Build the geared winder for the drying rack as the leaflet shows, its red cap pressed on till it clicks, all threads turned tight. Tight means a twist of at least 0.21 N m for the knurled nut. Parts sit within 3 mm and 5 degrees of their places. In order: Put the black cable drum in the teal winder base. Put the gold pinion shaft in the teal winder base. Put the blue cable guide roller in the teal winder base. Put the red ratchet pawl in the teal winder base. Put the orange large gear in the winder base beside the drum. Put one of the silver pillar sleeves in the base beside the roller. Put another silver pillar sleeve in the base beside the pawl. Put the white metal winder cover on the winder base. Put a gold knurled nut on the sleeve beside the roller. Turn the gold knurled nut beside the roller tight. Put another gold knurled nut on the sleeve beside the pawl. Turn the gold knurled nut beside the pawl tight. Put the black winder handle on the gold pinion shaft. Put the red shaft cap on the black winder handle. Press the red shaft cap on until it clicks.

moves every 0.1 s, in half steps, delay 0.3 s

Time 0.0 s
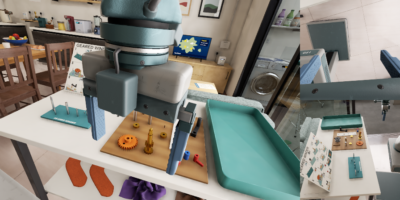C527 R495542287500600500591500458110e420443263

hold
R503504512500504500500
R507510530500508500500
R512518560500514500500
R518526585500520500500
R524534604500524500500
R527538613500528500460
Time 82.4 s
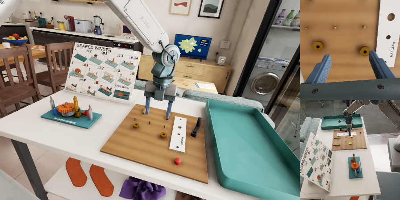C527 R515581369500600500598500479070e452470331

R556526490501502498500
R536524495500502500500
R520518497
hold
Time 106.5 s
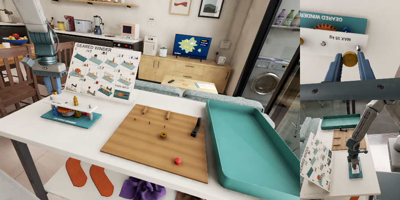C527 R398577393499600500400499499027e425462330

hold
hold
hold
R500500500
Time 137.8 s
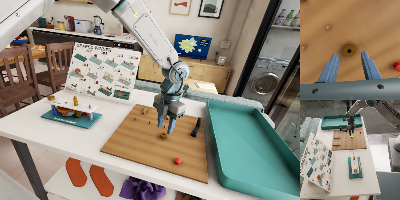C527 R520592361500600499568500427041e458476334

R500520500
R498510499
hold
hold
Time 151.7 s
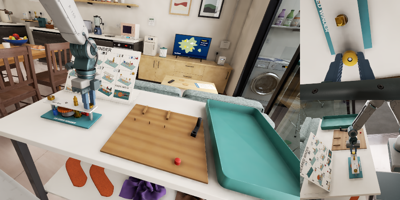C527 R441583381500600500543500590027e430458324

R500502500500618500500e459504511
R500502500500616500500
R500502500500616500500
R502502501500618500500
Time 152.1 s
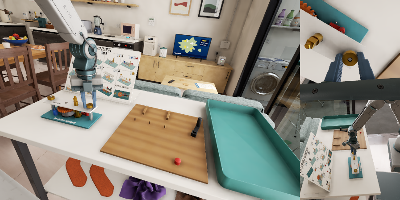C527 R441583381500600500596500528027e424458325

R502502501500618500500
R502502501500618500500
R502502501500618500500
R502502501500616500500e455516513
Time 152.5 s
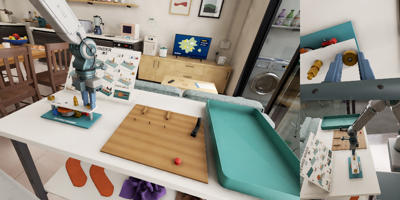C527 R441583380500600500585500448027e416459327

R502502501500616500500
R502502501498618499500
R502502501500618500500
R500502500500618500500
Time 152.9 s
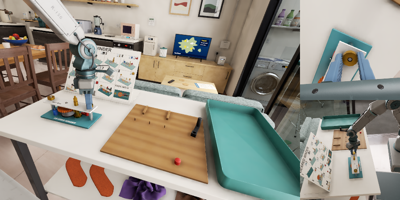C527 R441583381500600500518500402027e408461329

R500502500500616500500
R500502500498616499500
R500502500498618499500e449532517
R501502498500618500500
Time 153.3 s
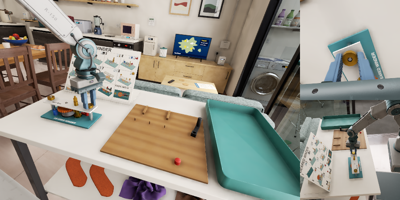C527 R442584381500600500439500421027e399465332

R500502500500610500500
R500502500500570500500
R500500500500520500510
R500502500500458500500e510492497
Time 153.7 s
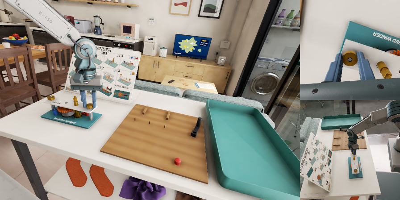C527 R442584381500600500400500492027e390471335

R501502498500412500500
R501500498500388500500
R501498498500382500500
R500498500500382500500
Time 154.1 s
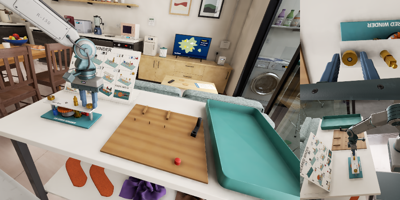C527 R442584381500600500401500512037e388473335

R500500500500382500500
R500500500500382500500
R500500500500382500500
R500498500500384500500
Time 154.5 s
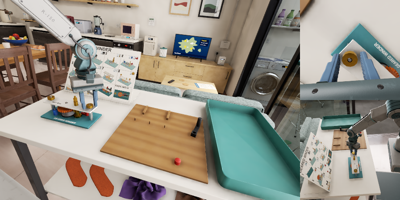C527 R442584381500600500424500435037e397467333

R500500500500384500500e536486490
R500500500500384500500
R500500500500382500500
R503498500500382500500
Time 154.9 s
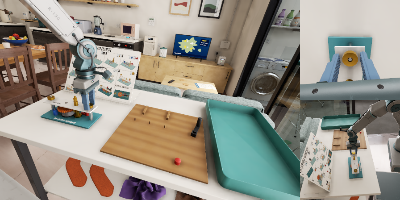C527 R441584381500600500497500400037e406462330

R501500498499382502500
R500500500500384500500
R500500500500384500500
R500500500500382500500
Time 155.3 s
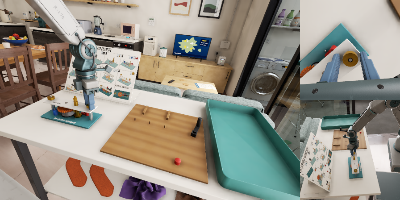C527 R442584381500600500572500431037e414460328

R500500500500382500500e530498493
R500500500500384500500
R498500499500384500500
R501500498500382500500
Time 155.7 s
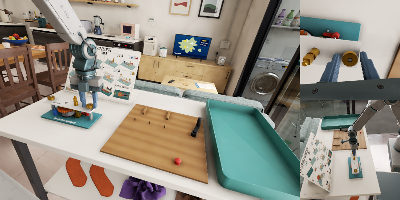C527 R441584381500600500600500508037e422458326

R503500500500382500500
R500500500500384500500
R500500500500384500500
R500500500500382500500
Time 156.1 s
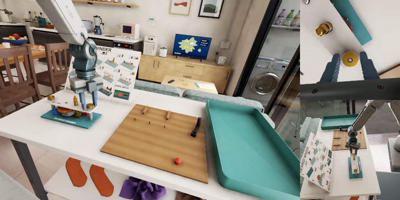C527 R441584381500600500561500579037e429458324

R500500500500382500500
R500500500500384500500e529504495
R500500500500384500500
R500500500500382500500
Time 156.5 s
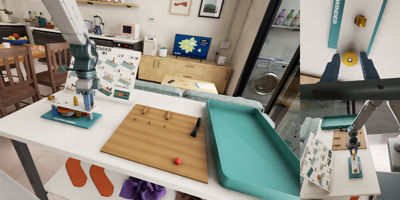C527 R441584381500600500482500598037e436458323

R501500498500390500500
R500500500500430500500
R500500500500472500478
hold
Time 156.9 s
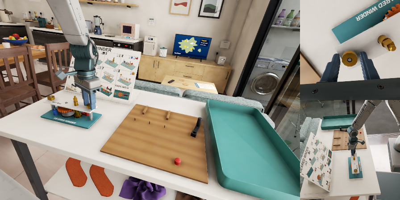C527 R441584381500600500415500552037e443459321

hold
hold
hold
hold
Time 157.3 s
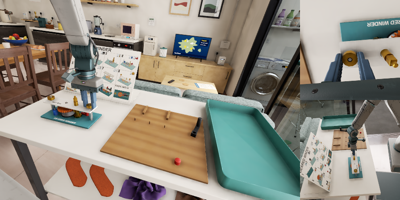C527 R441584381500600500403500523027e446460321

R500500500500550500500
R500498500500598500500
R500498500500622500500
R498500499500622500500e458494508
R500500500500624500500
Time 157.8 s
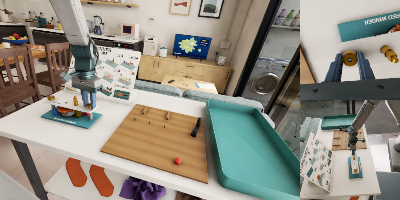C527 R441584381500600500410500544027e445460321

R500500500500624500500
R500500500500624500500
R500500500500622500500
R500500500500622500500e458498508
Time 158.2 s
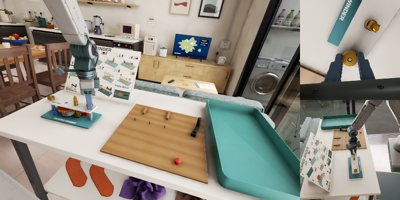C527 R441584381500600500477500597027e437458322

R500500500500624500500
R500500500500624500500
R500500500500622500500
R499500502498622499500
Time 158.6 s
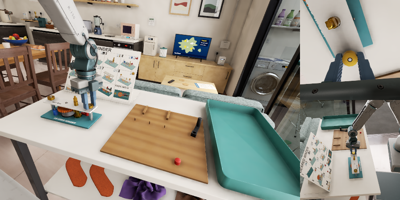C527 R441584381499600500560500580027e430458324

R499500502498624499500
R500500500500624500500
R502500501501622498500
R502500501501622498500e454510510
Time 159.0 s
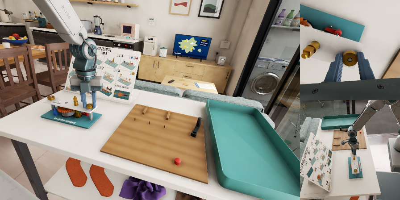C527 R441584380500600499600500505027e422459326

R502500501500624500500
R502500501500624500500
R502500501500624500500
R502500501501622498500
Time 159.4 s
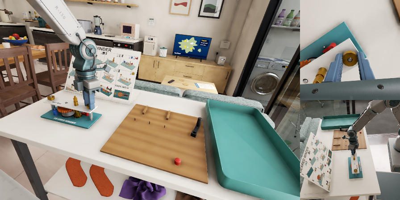C527 R441584381500600500568500426026e414460328

R500500500501622498500
R500500500500624500500e449522514
R500500500500624500500
R500500500498622499500
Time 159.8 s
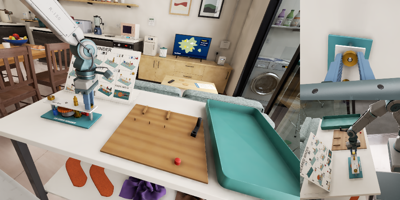C527 R441584381500600500487500401026e406463330

R500500500498622499500
R500500500500624500500
R500500500501624498500
R500500500501624498500e449538517
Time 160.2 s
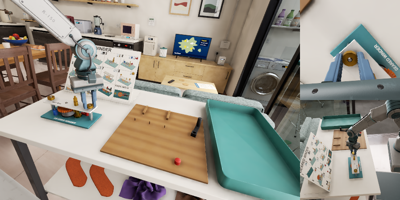C527 R442584381500600499415500447026e396467333

R500500500500614500500
R500500500500574500500
R500500500500522500510
R500500500500458500500
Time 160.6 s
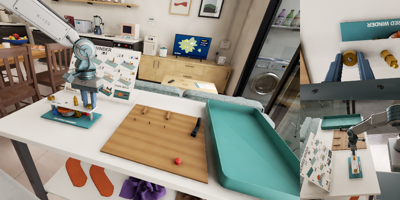C527 R442584381500600500405500532026e386474336

R500500500498410499500
R501500498500388500500
R501500498500384500500e541470486
R501500498500382500500
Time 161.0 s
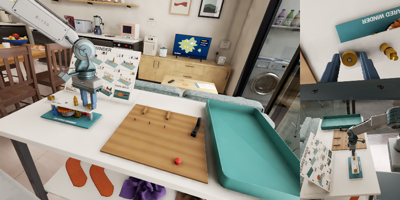C527 R442584381500600500406500533036e384476337

R500500500500382500500
R500498500500382500500
R500498500500382500500
R500500500500382500500
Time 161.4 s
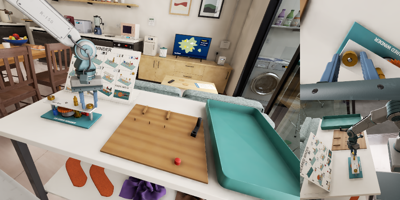C527 R442584381501600500412500452036e393469334

R500500500500384500500
R501500498499384502500e537486491
R500498500499382502500
R500500500500382500500
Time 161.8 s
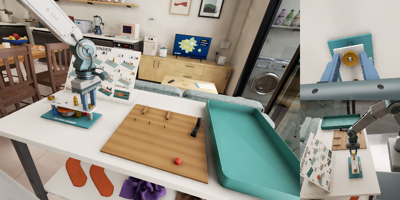C527 R442584381501600500477500403036e402464331

R500500500500384500500
R501500498500384500500
R500498500500382500500
R500500500500382500500
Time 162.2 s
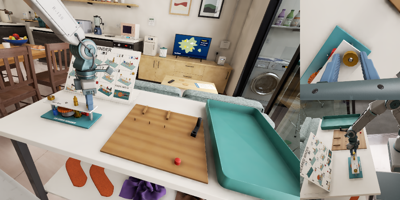C527 R441584381500600500557500418036e411461329

R500500500500384500500
R500500500500384500500
R501498498500382500500
R501500498500382500500
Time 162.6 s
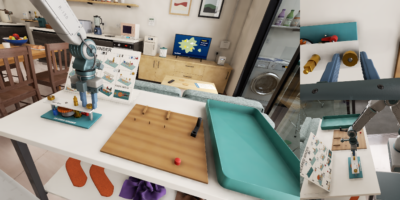C527 R441584381500600500599500487036e419459327

R500500500500384500500e528500496
R500500500500384500500
R500500500500382500500
R502500501500382500500
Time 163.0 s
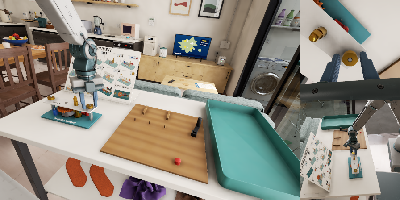C527 R441584381500600500576500565036e426458325

R500500500500384500500
R500500500500384500500
R501500498500382500500
R500500500500382500500
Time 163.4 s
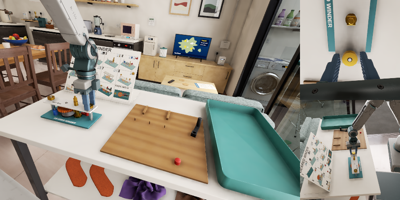C527 R441584381500600500502500600036e433458323

R500500500500390500500
R500500500500430500500
R500500500500472500479
hold
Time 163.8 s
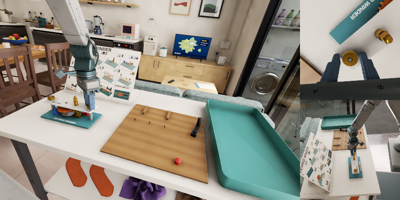C527 R441584381500600500427499569036e441459322

hold
hold
hold
hold
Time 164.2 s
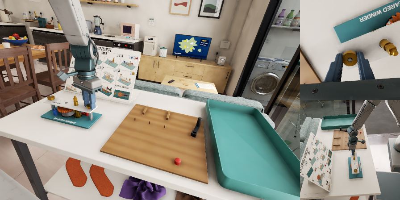C527 R441584381500600500414500551026e444459321

R500500500500548500500e479496504
R500500500500596500500
R500500500500618500500
R500500500500618500500
R500500500500618500500
R500500500500620500500
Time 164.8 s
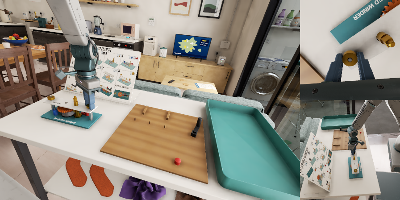C527 R441584381500600500435500576026e440459322

R500500500500620500500e460500510
R500500500500618500500
R500500500500618500500
R500500500500618500500
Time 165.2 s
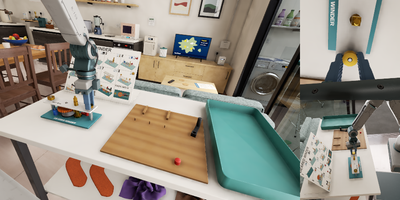C527 R441584381500600500514500599026e433458323

R500500500500620500500
R500500500500620500500
R500500500500618500500
R500500500500618500500e459506511
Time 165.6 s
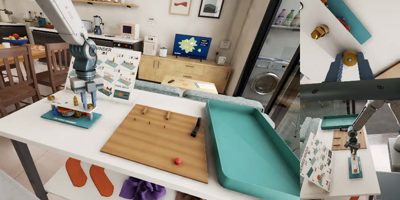C527 R441584381500600500583500555026e426458325

R500500500500618500500
R500500500500620500500
R500500500500620500500
R500500500500618500500
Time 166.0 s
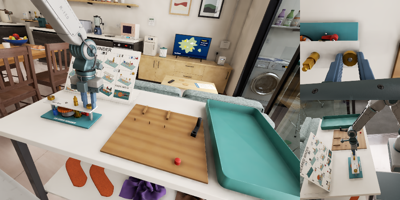C527 R441584381500600500597500474026e418459327

R500500500500618500500
R502500501500618500500e453518512
R500500500500620500500
R500500500500618500500
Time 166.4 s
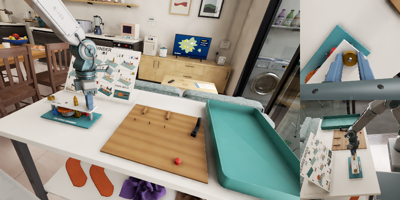C527 R441584381500600500544500410026e411461329

R500500500500618500500
R500500500498618499500
R500500500498620499500
R500500500500614500500e452530516
